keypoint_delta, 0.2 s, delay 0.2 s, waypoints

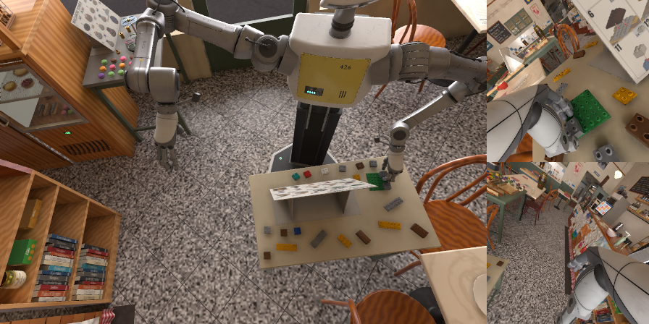R -292 712 423, 0 100 0, -26 0 -96, 104, tips 9 -10 133, 25 112 135, 6 113 135, -11 113 131. L 584 1233 535, 0 100 0, 0 0 100, 39, tips 14 -23 134, 25 -78 135, 7 -78 135, -11 -45 66. Base. Camera 1268, -10 88 46, 99 11 0

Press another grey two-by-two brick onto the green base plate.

R500500499500500501499501501m500500500 L461458510499500504500500495t500500500i500500500m500500500r500501505 B500501500
